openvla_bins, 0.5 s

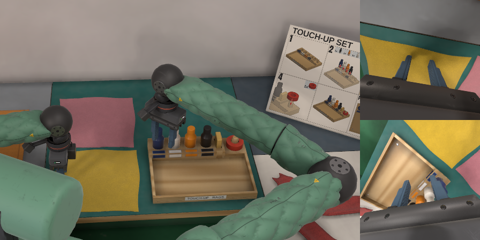R -48 56 1739, -7 78 62, -85 -37 38, 46. L -345 161 1760, -5 76 65, -6 -66 75, 39. Base. Camera 2127, 5 -76 -65

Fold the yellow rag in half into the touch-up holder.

89 139 116 128 208 192 97 128 128 128 128 128 128 90 128 128 128
